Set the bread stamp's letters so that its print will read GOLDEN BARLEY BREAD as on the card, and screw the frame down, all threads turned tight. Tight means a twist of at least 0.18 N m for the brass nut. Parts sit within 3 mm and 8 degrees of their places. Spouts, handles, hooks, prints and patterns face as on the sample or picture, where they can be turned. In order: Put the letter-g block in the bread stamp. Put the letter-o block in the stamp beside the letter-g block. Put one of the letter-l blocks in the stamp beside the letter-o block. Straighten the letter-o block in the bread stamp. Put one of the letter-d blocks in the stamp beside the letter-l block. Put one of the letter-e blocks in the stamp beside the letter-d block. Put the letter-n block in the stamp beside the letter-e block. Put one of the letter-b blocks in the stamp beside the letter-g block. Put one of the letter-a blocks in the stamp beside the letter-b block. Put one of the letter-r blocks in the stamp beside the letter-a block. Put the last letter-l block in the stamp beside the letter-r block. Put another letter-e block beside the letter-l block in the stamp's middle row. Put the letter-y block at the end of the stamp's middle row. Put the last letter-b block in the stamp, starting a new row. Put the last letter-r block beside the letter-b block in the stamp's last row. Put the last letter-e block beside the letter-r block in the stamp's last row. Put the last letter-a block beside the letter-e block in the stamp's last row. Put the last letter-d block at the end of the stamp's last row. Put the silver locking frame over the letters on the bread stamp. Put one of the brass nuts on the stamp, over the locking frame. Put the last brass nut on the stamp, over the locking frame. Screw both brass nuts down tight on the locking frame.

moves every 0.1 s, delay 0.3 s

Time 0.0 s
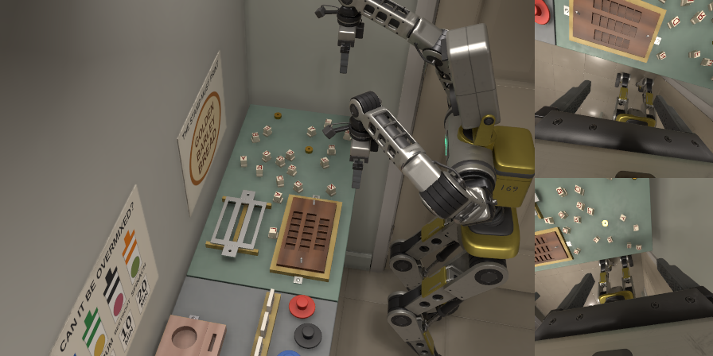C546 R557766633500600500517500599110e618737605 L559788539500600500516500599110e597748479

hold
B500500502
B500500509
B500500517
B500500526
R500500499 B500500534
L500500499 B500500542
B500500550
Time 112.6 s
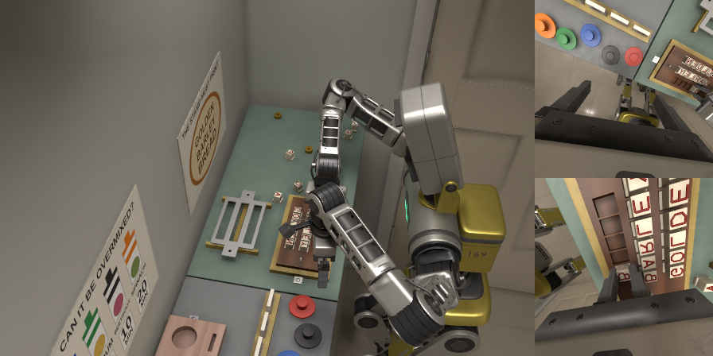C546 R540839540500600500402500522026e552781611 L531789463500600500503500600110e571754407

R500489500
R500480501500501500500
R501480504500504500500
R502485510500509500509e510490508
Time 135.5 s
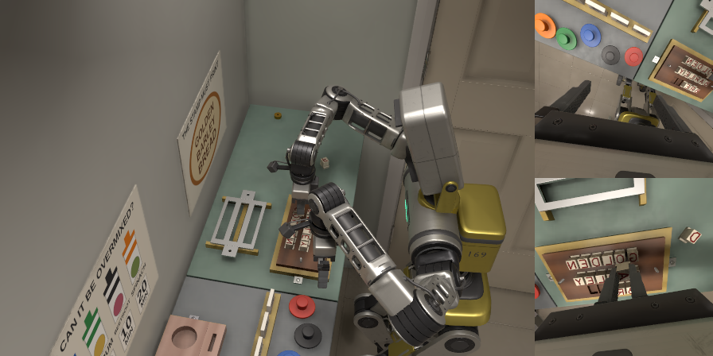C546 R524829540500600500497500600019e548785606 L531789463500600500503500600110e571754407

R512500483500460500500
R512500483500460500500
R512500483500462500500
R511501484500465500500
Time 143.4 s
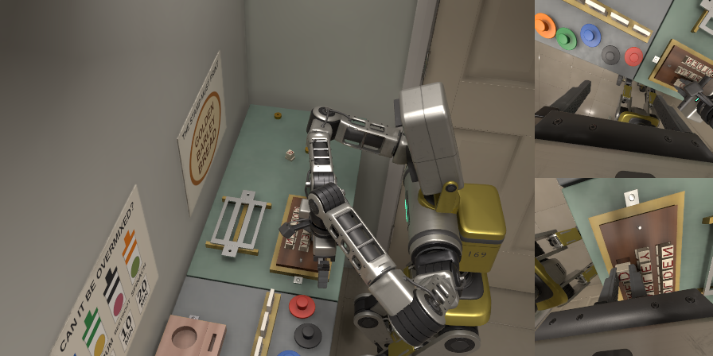C546 R534831516500600500402500521019e539788587 L531789463500600500503500600110e571754407

R500514501
R500511501
R500509500
R500508500
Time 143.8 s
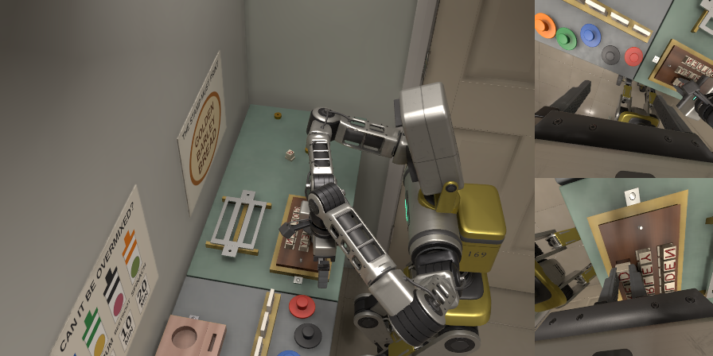C546 R535835516500600500402500521019e539790587 L531789463500600500503500600110e571754407

R500506500
R500503500500500500510
R500501500500500500507
R500499500 L499500500500499500500
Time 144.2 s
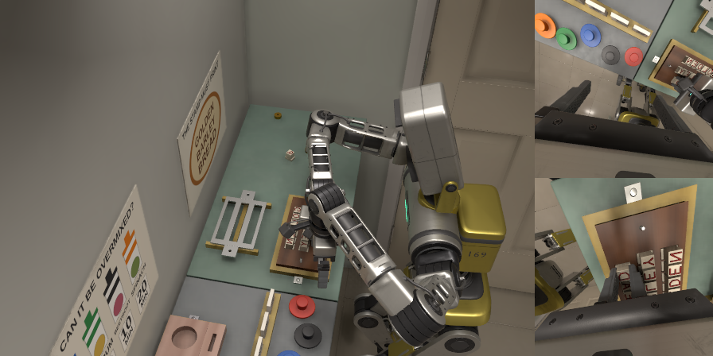C546 R535839516500600500402500521019e539792588 L531789463500600500503500600110e571754407

R500490500 L496503503500497500500
R499480501 L491508508500494500460
R496480504 L482514515500488500460
R491485509500500500531 L473520521500483500460
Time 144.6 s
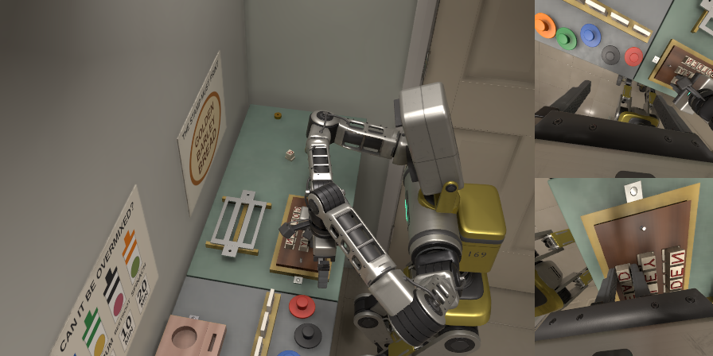C546 R535838516500600500402500521026e539791588 L531789463500600500502500600110e570754407

R481492518 L466526527500478500487
R473497526 L463530530500475500500e474492531
R467500533 L461531532500474501500e473494535
R463501537 L461530532500474501500e471499537
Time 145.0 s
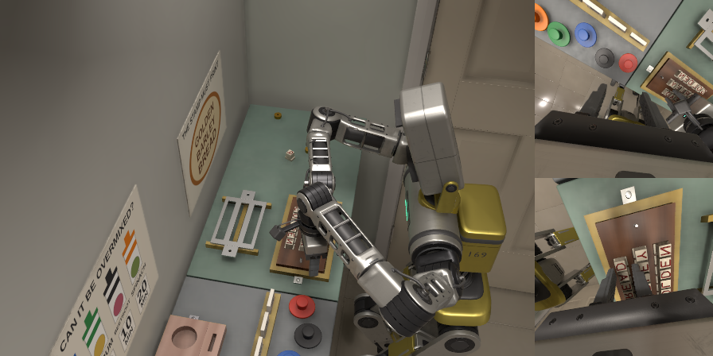C546 R532831519500600500402500521056e540789591 L522796471501600500481500598057e562752415

R460501538 L461531531501474501500e470504538
R460500538 L460531531501474501500e467514536
R461500538 L460530532500474501500e466520537
R461501538 L461531532500474500500e470521541
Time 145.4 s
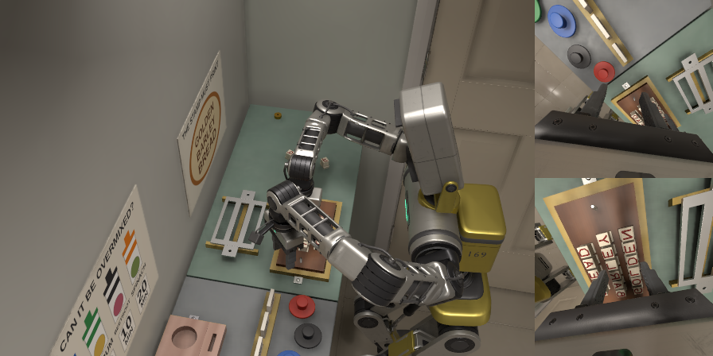C546 R517831534500600500402500521057e544791601 L505809485501600499445501584057e550751432

R461503538 L461531532501474501500e473525543
R461505537 L461530531501474501500e474533542
R465508534 L464525528500476501500e479533542
R470510528 L470519524500480501500
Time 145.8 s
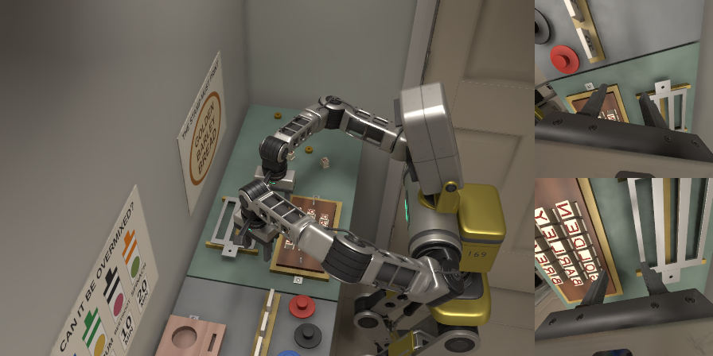C546 R500831552500600500402500521057e546792605 L489823499501600500417501556057e537761450

R479509520 L479515518500486501500
R487507511 L487513510500491500500
R494504505 L494507504
L498502501
